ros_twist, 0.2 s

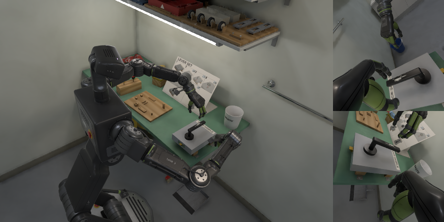R 539 -278 121, 1 0 -100, 44 90 0, 40, tips 15 9 125, 15 85 125, 6 44 74, -10 40 66, -21 39 59. L 559 -39 200, 4 2 -100, -33 94 1, 57, tips 15 -11 124, 24 -82 125, 6 -83 125, -10 -40 66, -21 -40 59. Base. Camera -246 -895 1147, 44 64 -63, 84 -54 4

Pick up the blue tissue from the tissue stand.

right_twist: {linear: {x: 0.002, y: 0.001, z: -0.001}, angular: {x: 0.00, y: 0.01, z: 0.00}}
right_gripper: {position: 0.041}
right_thumb: {thumb_x: 0.000, thumb_y: 0.000, thumb_z: 0.000}
right_index: {index_x: 0.000, index_y: 0.000, index_z: 0.000}
right_middle: {middle_x: 0.000, middle_y: 0.000, middle_z: 0.000}
right_ring: {ring_x: 0.000, ring_y: 0.000, ring_z: 0.000}
right_little: {little_x: 0.000, little_y: 0.000, little_z: 0.000}
left_twist: {linear: {x: 0.003, y: 0.001, z: -0.001}, angular: {x: 0.00, y: 0.00, z: 0.00}}
left_gripper: {position: 0.057}
left_thumb: {thumb_x: 0.000, thumb_y: 0.000, thumb_z: 0.000}
left_index: {index_x: 0.000, index_y: 0.000, index_z: 0.000}
left_middle: {middle_x: 0.000, middle_y: 0.000, middle_z: 0.000}
left_ring: {ring_x: 0.000, ring_y: 0.000, ring_z: 0.000}
left_little: {little_x: 0.000, little_y: 0.000, little_z: 0.000}
cmd_vel: {linear: {x: 0.193, y: 0.161}, angular: {z: -0.36}}
